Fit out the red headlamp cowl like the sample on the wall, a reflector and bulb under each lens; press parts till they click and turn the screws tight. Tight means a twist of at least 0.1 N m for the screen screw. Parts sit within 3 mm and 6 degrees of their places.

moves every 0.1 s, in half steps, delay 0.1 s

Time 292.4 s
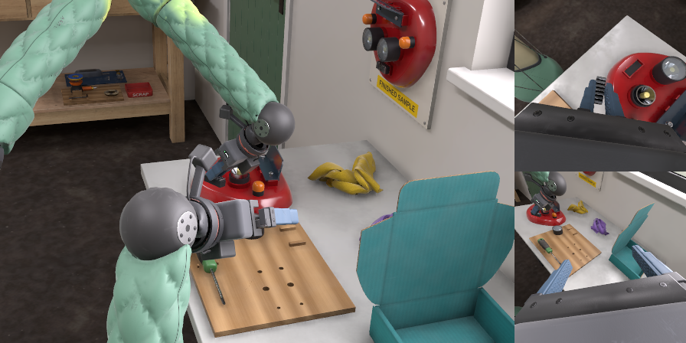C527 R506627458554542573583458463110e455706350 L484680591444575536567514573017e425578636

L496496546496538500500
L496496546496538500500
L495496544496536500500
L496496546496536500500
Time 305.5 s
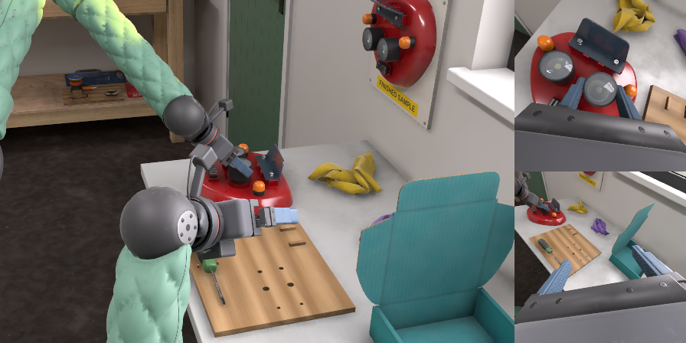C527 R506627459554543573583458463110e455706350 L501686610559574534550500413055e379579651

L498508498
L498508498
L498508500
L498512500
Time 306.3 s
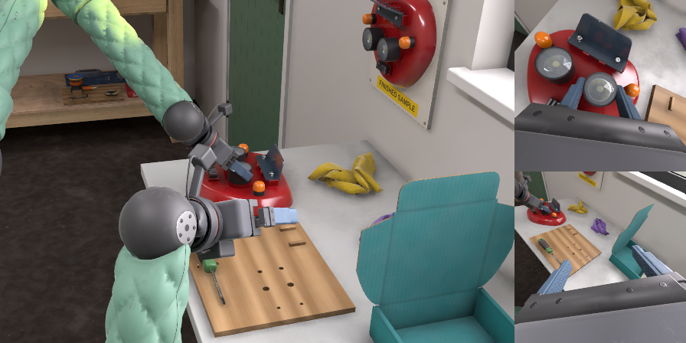C527 R506627458554542573583458463110e455706350 L501688610559573534550500413055e380582653

hold
hold
hold
hold
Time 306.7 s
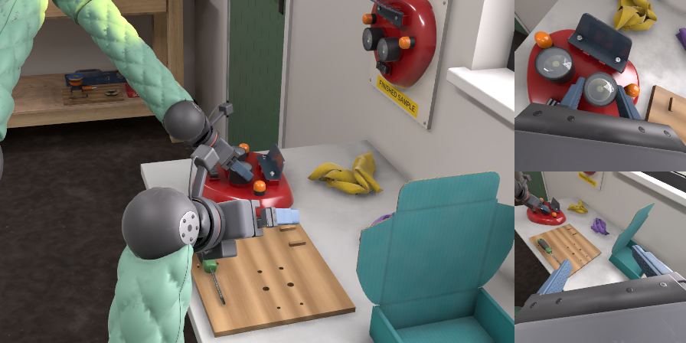C527 R507628459554543573583459463110e455706350 L501688610559573534550500413055e380581652

hold
L498496498500500500500
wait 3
L496496498500500500510
hold
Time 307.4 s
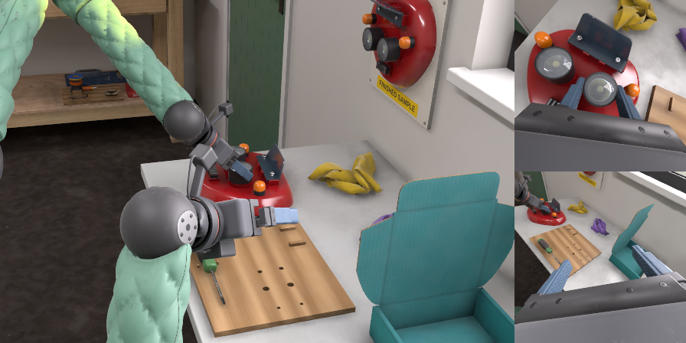C527 R506627459554543573583458463110e455706350 L501688610559573534550500413055e380581652

hold
hold
hold
hold
L498476498500500502500
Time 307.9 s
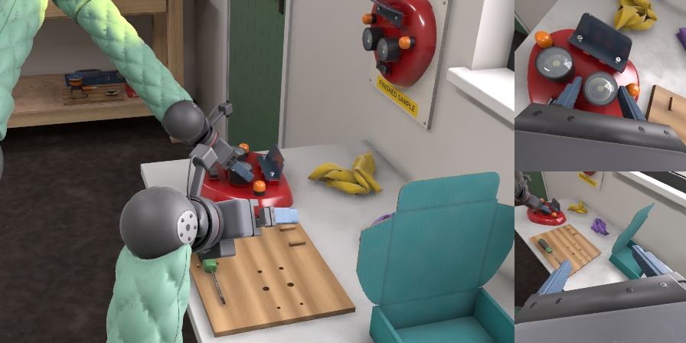C527 R506627459554543573583458463110e455706350 L501688610559573534550500413065e380581652

L498452496
L497424492498506500500
L501408486498512498500
L506424475500522496500
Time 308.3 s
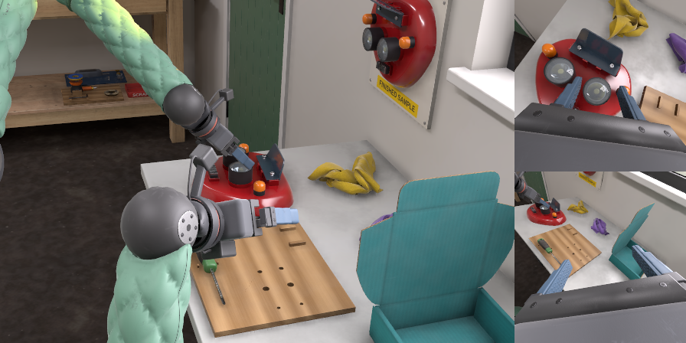C527 R506627459554543573583458463110e455706350 L501677609560574532547500412065e375573648

L511452463498534496493
L513472461496538496500
L513478459498540494500
L511480457498540494500e496502502
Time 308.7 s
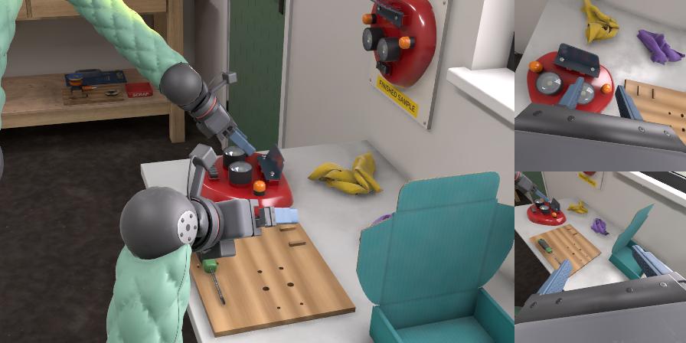C527 R506627459554543573583458463110e455706350 L503668603566573518528497404058e368566643

L509480457498538494500e504494496
L509480457498538494500e511476481
L509480457498540494500e521458466
L509480457496540494500e536432441
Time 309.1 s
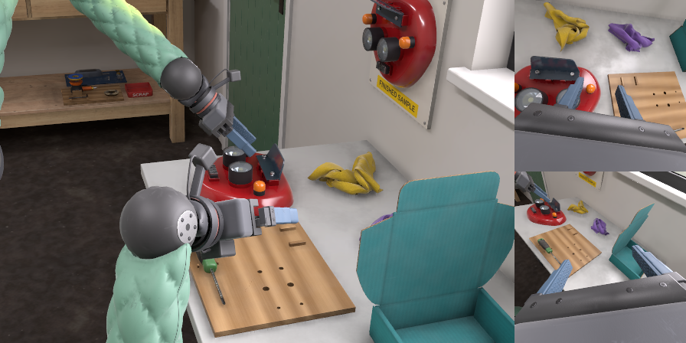C527 R506627459554543573583458463110e455706350 L506664594571570497500495400058e366563641

L507480459496536496500e555398406
L507482463498532496500e576382372
L506482467498526494500e579400376
L504486472498526496500e562442419
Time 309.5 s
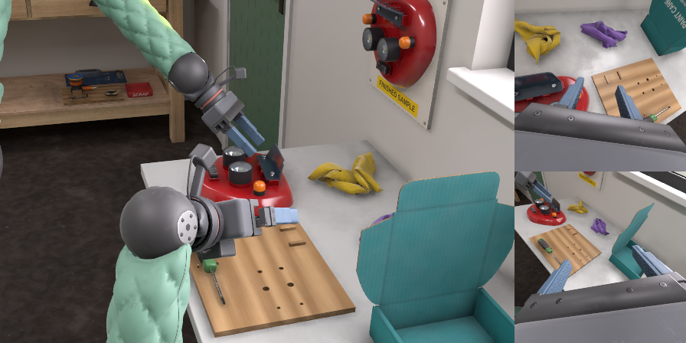C527 R506627459554543573583458463110e455706350 L508661585570567474471494405058e374543622

L504484472498528496500e543480465
L503484466498534496500e537496485
L503480460498538494500e534506501
L505478456498540494500e531516518
